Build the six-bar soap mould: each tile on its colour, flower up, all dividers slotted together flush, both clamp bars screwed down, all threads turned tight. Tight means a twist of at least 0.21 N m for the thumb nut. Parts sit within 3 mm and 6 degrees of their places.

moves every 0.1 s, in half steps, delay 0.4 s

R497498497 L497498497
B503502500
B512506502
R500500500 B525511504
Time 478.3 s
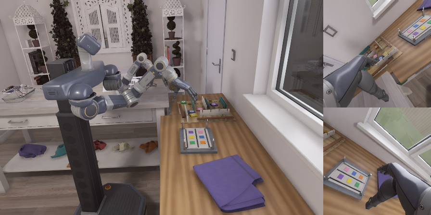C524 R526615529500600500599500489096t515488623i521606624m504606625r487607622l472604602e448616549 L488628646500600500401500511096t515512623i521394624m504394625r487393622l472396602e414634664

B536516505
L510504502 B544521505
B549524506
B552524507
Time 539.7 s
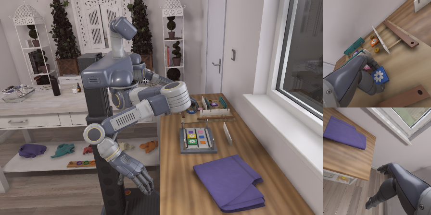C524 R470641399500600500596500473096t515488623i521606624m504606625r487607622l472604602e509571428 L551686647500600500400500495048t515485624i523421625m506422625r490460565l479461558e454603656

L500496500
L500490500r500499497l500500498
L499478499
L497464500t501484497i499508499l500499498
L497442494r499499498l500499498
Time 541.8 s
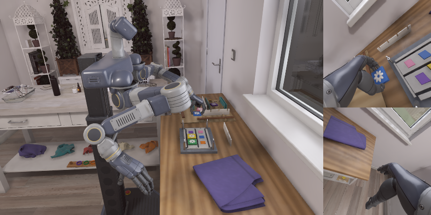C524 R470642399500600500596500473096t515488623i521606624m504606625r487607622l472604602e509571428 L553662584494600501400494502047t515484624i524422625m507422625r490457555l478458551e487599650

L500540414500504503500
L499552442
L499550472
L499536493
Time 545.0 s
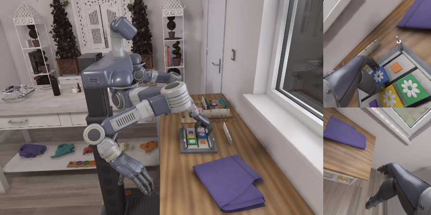C524 R470642399500600500596500473096t515488623i521606624m504606625r487607622l472604602e509571428 L554679543491600501401491507047t515484624i524422625m507422625r490457555l478458551e515612621

hold
L499500501
hold
hold
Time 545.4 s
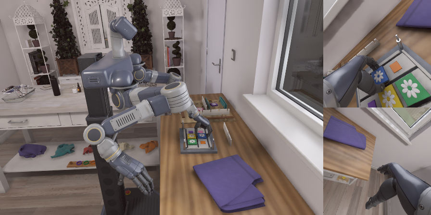C524 R470642399500600500596500473096t515488623i521606624m504606625r487607622l472604602e509571428 L554680543491600501401491507047t515484624i524422625m507422625r490457555l478458551e515613621

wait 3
L499498501t500492499i500504499m500504499
L499496501t499500500i500501500m500501500
Lt500501500i500498500m500498500
L499496501t500502500i500497500m500497500
L496492501t500503500i500496500m500496500
L496488501t500504500i500496500m500497500
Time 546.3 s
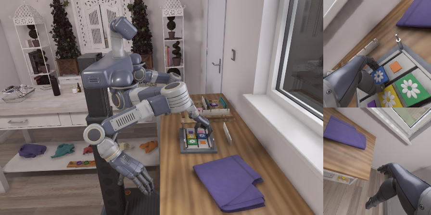C524 R470642399500600500596500473096t515488623i521606624m504606625r487607622l472604602e509571428 L554680543491600501401491507048t515485624i524422625m507422625r490457555l478458551e515613621

L499482501i500498500
L500474503r500501502l500501501
L499470501r500504504l501503503
L499472501r500501505l500502504e507482502
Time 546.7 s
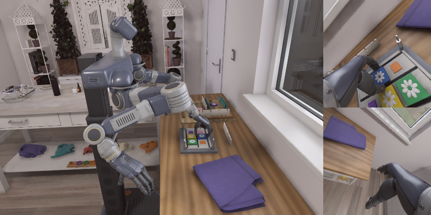C524 R470642399500600500596500473096t515488623i521606624m504606625r487607622l472604602e509571428 L554679543491600501401491507054t515487624i524418625m507419625r490457555l478458551e515612621

L497480500r500501504l501502506
L499488501r500500506
Ll501500504
Lr500500504l500500502
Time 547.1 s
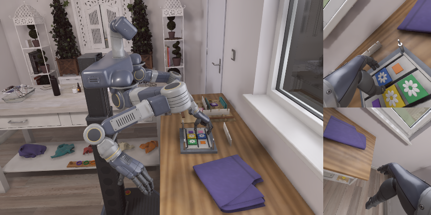C524 R470642399500600500596500473096t515488623i521606624m504606625r487607622l472604602e509571428 L554674543491600501401491507058t515490624i524417625m507417625r490459558l478460553e515610622

Lr500500502l500500502
hold
L497496503t500495500i499505500m499504500
L500480506m499505500
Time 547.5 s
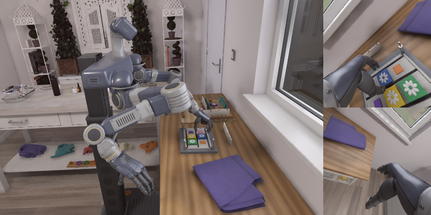C524 R470642399500600500596500473096t515488623i521606624m504606625r487607622l472604602e509571428 L554672543491600501401491507058t515490624i524417625m507417625r490460565l479461558e516608622

L505462512500498500500t500495500i500505500m500505500
L518454535499492499500t500496500i500505500m500505500
L532456562499486499500t500496500e480472540
L547470587500482497500t500496500e471474548
L556486600500478497500t500497500i500502500m500502500e467486544
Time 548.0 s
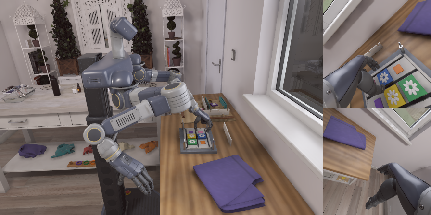C524 R470642399500600500596500473096t515488623i521606624m504606625r487607622l472604602e509571428 L554670544491600501401491507051t515487624i523421625m506420625r490460566l479461560e516608622

L560498608500476497500i500501500m500501500e464494541
L562502606500476497500t500496500i500502500m500503500e467496535
L562502606500476497500t500499500i500499500m500499500e473496527
L560502608502476496500i500499500m500499500e478500520
